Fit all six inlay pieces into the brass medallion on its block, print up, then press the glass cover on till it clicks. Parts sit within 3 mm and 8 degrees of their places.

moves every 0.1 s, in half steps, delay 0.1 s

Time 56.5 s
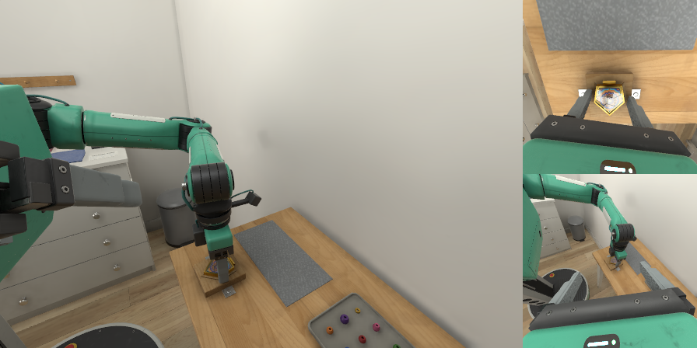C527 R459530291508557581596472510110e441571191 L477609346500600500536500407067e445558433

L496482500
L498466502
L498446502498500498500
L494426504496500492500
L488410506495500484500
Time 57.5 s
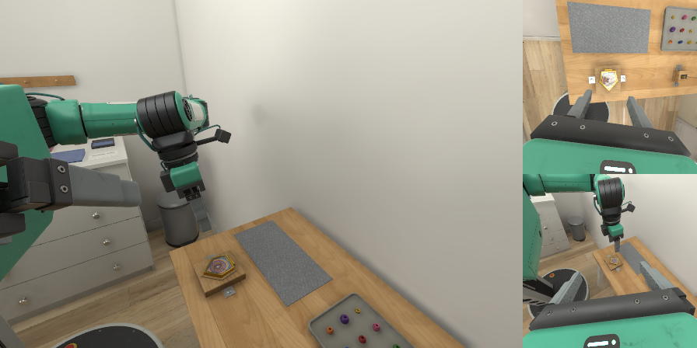C527 R459530291508557582596472510110e441572191 L470576348525597492534483407067e443543441

L490486506
L496496502500502498500
hold
L498500500500500500500
hold
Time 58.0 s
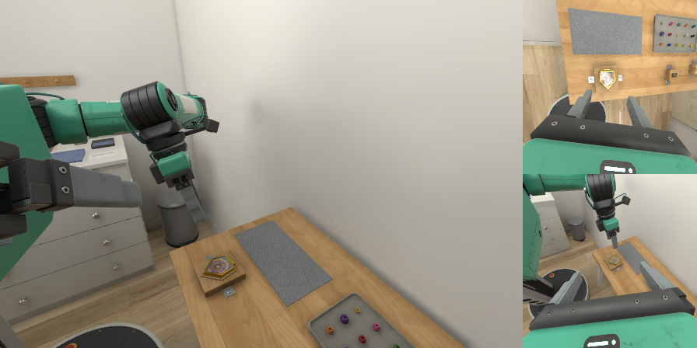C527 R459530291508557581596472510110e441572191 L468573349530595489532480407067e441541444

hold
L496498502
hold
L498498502
hold
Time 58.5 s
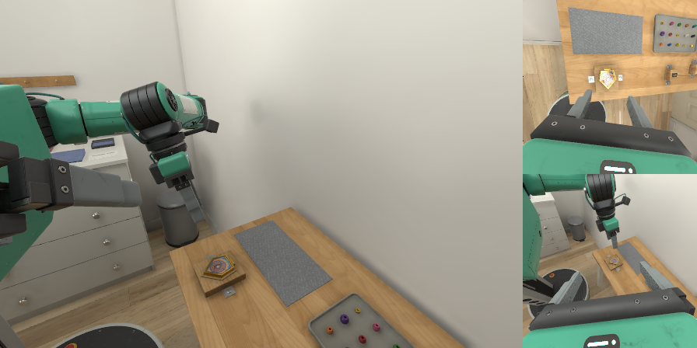C527 R459530291508557581596472510110e441572191 L468573349530595489532480408067e441541444

hold
hold
hold
hold
hold
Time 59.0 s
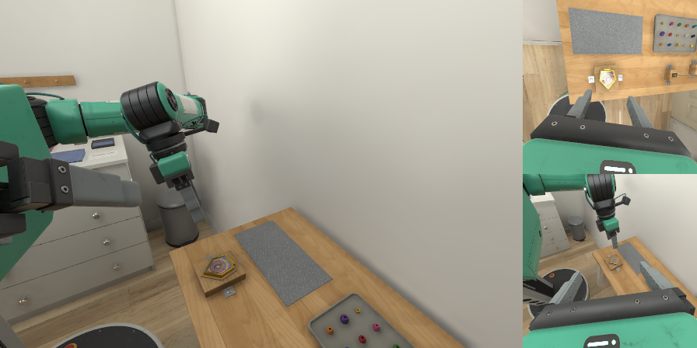C527 R459530291508557581596472510110e441572191 L468573349530595489532480408067e441541444

done
